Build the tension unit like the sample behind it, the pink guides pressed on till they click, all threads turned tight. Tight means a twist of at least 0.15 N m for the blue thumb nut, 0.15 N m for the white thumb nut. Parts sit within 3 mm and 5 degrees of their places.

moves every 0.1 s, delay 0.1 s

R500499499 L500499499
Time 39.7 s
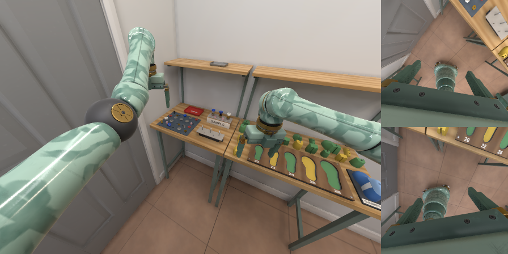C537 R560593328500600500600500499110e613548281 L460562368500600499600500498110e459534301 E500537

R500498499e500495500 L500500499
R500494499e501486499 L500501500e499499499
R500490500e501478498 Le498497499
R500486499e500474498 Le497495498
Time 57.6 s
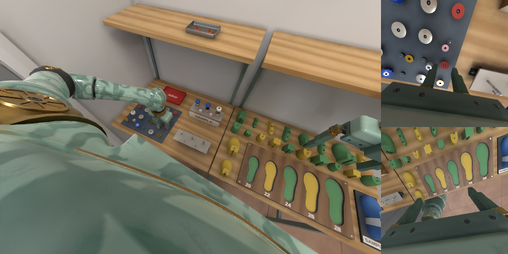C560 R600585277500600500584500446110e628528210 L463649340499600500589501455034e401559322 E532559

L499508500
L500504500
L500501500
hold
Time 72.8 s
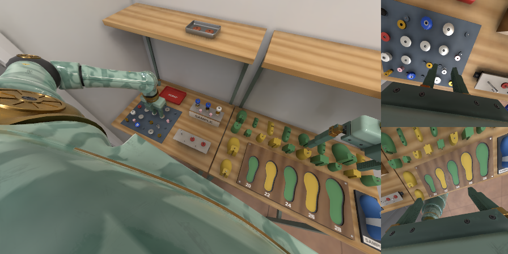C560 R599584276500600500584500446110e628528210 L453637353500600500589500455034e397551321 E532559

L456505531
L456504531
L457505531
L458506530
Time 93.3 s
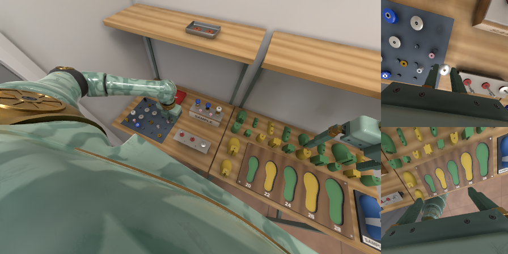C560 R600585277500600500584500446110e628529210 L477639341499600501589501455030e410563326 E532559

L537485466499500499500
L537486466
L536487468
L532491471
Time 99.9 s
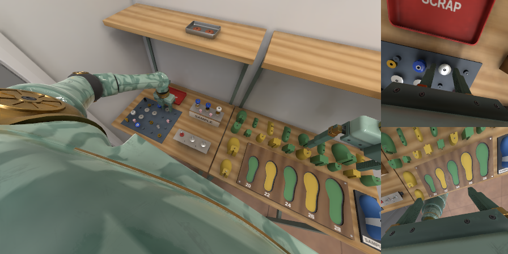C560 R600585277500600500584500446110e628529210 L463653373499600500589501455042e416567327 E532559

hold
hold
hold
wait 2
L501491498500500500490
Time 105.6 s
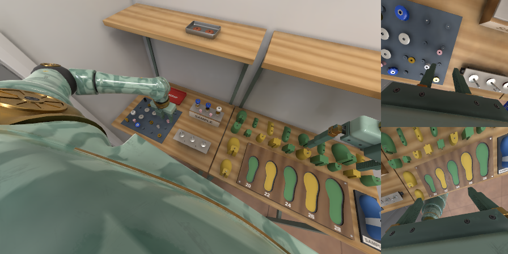C560 R600585277500600500584500446110e628529210 L464639347500600500590500456042e400556322 E532559

L461511536
L465511531
L471510526
L480509518
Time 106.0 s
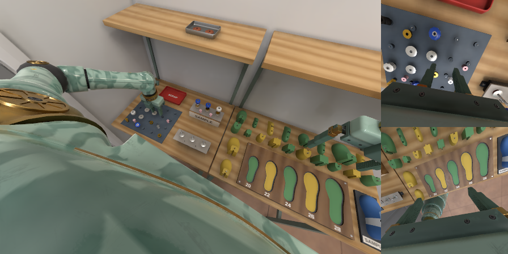C560 R600585277500600500584500446110e628529210 L448644361500600500590500456042e398555321 E532559

L488507510
L494504504
hold
L500500500
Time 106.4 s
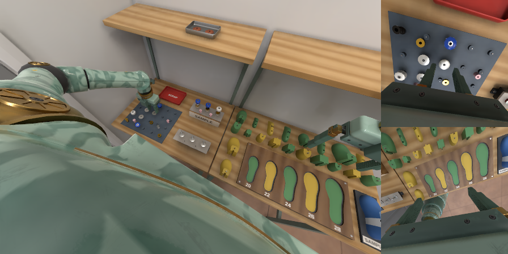C560 R600585277500600500584500446110e628529210 L444646366500600500590500456042e399556321 E532559

L500500500
L500501500
L500505500
L500510500500501500500
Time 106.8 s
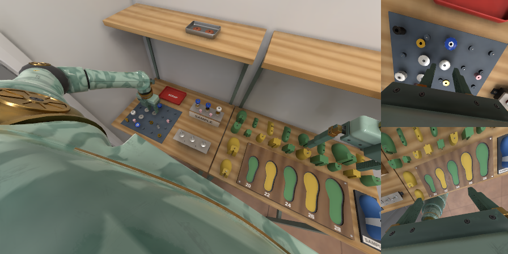C560 R600585277500600500584500446110e628529210 L444648366500600500590500456042e399556321 E532559

L500513499
L501513499
L500509500
L500504500
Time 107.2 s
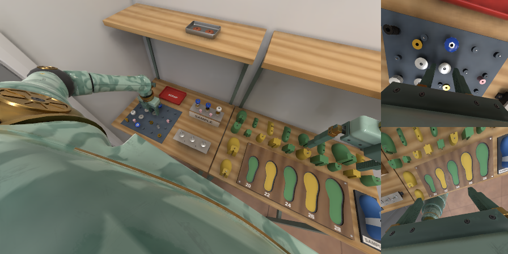C560 R600585277500600500584500446110e628529210 L444653366500600500589500455042e401559321 E532559

L500501500
hold
L500500500500500500481
hold
hold
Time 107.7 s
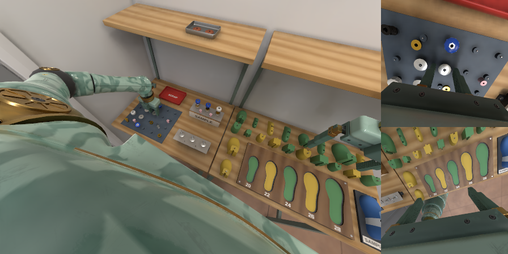C560 R600585277500600500584500446110e628529210 L444653366500600500589500455030e401560321 E532559

hold
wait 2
L502490498500500500490
L507481494
L519479485
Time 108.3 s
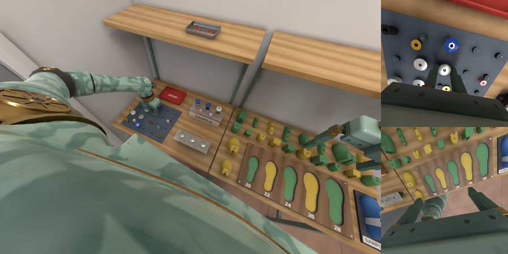C560 R600585277500600500584500446110e628529210 L445651365500600500589500455030e400558321 E532559

L532482475
L540485469
L543487468
L544487467
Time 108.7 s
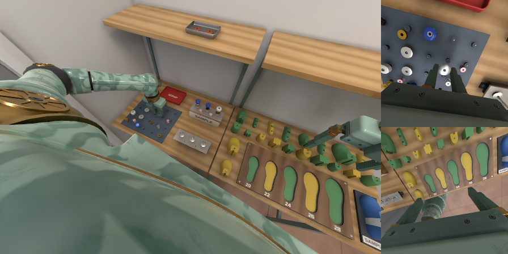C560 R600585277500600500584500446110e628529210 L456644357500600501589500455030e400557322 E532559

L544487467
L543487467e521510511
L543486467
L543486467
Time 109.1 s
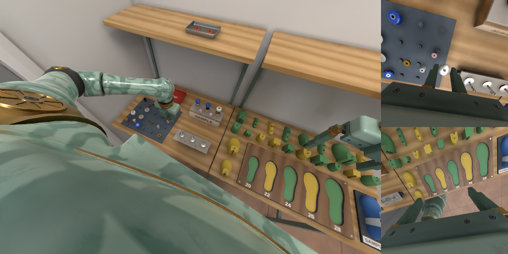C560 R600585277500600500584500446110e628528210 L474638343500600501589500455030e407561325 E532559

L544486467
L544487467
L543487467
L543488467
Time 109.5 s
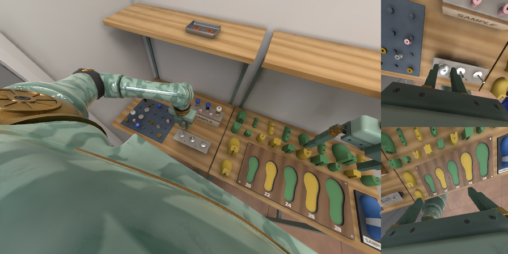C560 R599584276500600500584500446110e628528210 L493632329500600501589500455030e421567330 E532559

L543490468
L538499471
L530508477
L518513486
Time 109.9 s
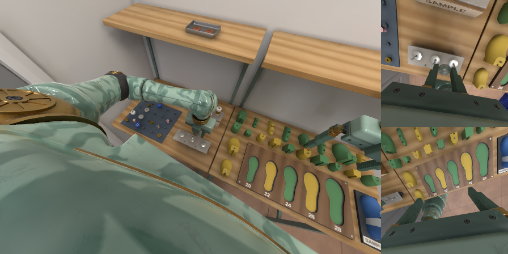C560 R599584276500600500584500446110e627528210 L510629316500600501589500455030e440571332 E532559

L507514494
L501509498
L500503499
hold
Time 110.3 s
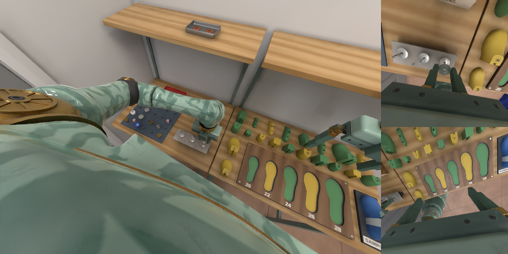C560 R599584276500600500584500446110e628528210 L515634312500600500589500455030e445575330 E532559

hold
L500501500
L500503500
L500504499
L499505499
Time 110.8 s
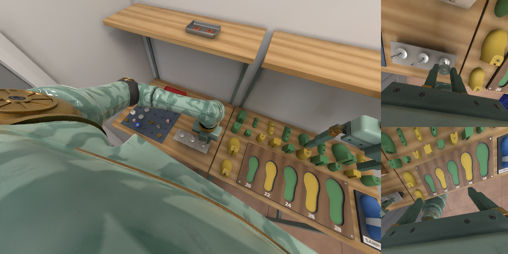C560 R599584276500600500584500446110e628528210 L515635312500600500589500455030e445576330 E532559

L499505500
L499505500
L500503500
hold
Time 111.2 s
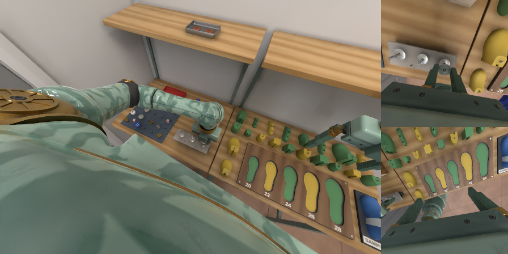C560 R599584276500600500584500446110e628528210 L515638312500600500589500455030e445577329 E532559

hold
L500512500
L500523500
L499520500
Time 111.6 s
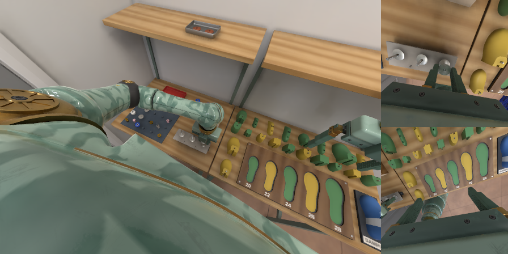C560 R600584277500600500584500446110e628528210 L515641312500600500589500455030e445579328 E532559

L500510500500500500500
hold
L500500499500500500510
L500500500500500500508
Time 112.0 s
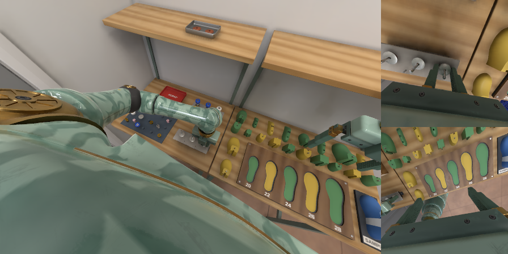C560 R599584277500600500584500446110e628528210 L515645312500600500589500455030e445580327 E532559

hold
L500500500
hold
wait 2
L499490500
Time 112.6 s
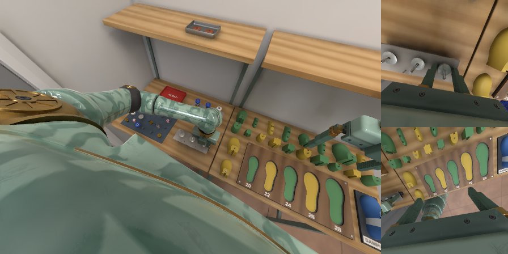C560 R599584276500600500584500446110e628528210 L515645312500600500589500455038e445580327 E532559

L498479500500500500504
L493470503
L484468508
L470479515
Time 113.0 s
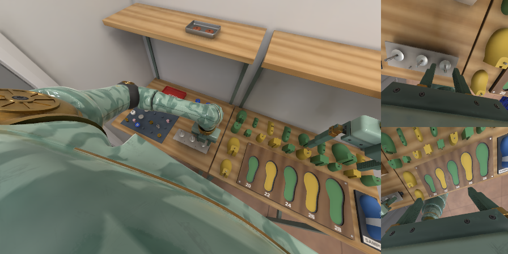C560 R599584277500600500584500446110e627528210 L513636313500600500589500455042e441574331 E532559

L458494521
L452502524
L451503525
L452503525
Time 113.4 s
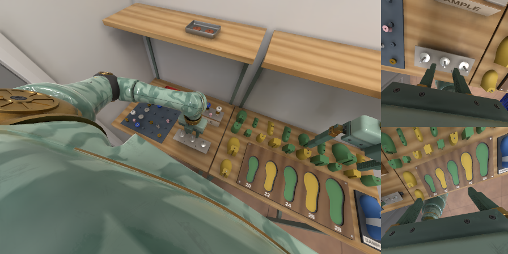C560 R600584276500600500584500446110e628528210 L496633322500600500589500455042e422568330 E532559

L452503524
L452503524
L452502525
L451503525
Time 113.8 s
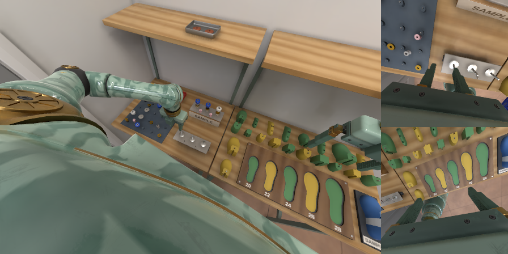C560 R599584276500600500584500446110e628528210 L476635332500600500589500455042e405558325 E532559

L451503524
L452502524
L452502525
L452503525
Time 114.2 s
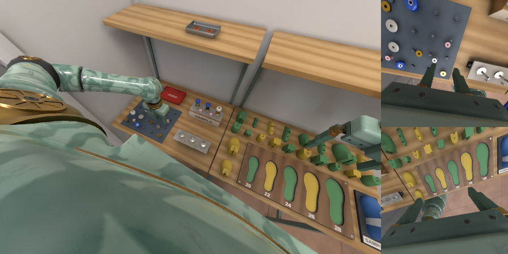C560 R599584276500600500584500446110e628528210 L458636342500600500589500455042e396551320 E532559

L452503525
L452504524
L454507523
L461514519
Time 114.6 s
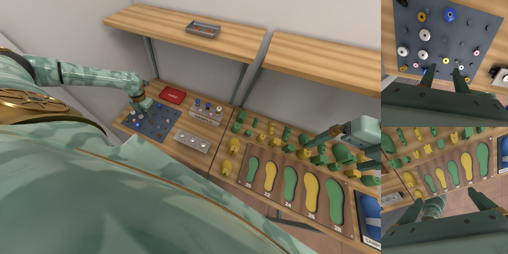C560 R599584276500600500584500446110e628528210 L438637352500600500589500455042e389543316 E532559

L471519515
L484519509501500500500
L494516503
L498508500
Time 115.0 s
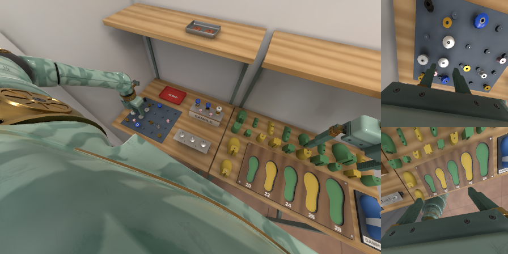C560 R600584276500600500584500446110e628528210 L425644359500600500589500455042e389544315 E532559

hold
L500500500
hold
hold
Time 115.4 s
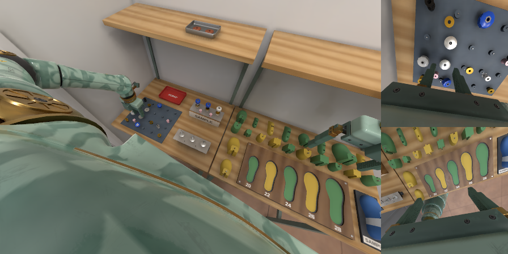C560 R600584276500600500584500446110e628528210 L425646359500600500589500455042e389545315 E532559

L500505500
L501510500
L500513499
L500513499
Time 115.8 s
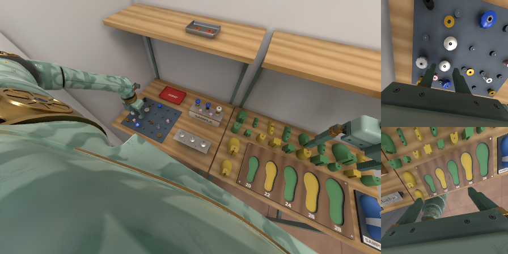C560 R599584277500600500584500446110e628528210 L425649359500600500589500455042e390547316 E532559

L500509500
L500504500
L500501500
hold
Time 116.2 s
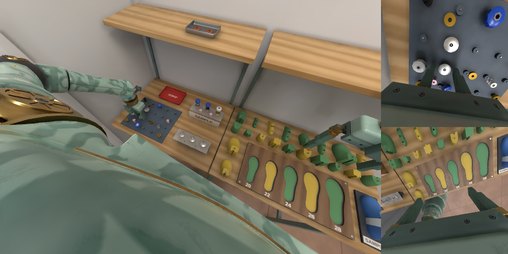C560 R599584276500600500584500446110e628528210 L425653359500600500590500455042e391549316 E532559

L500500500
L500500500500500500481
hold
hold
hold
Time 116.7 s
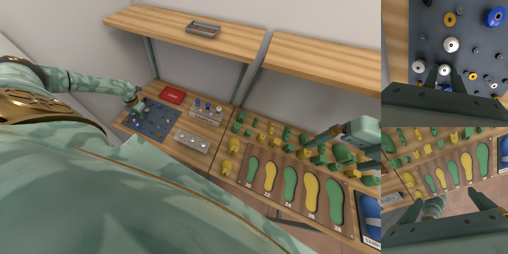C560 R599584276500600500584500446110e628528210 L425653359500600500589500455030e391549316 E532559

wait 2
L502491498500500500490
L506482496
L520480489
L533484482
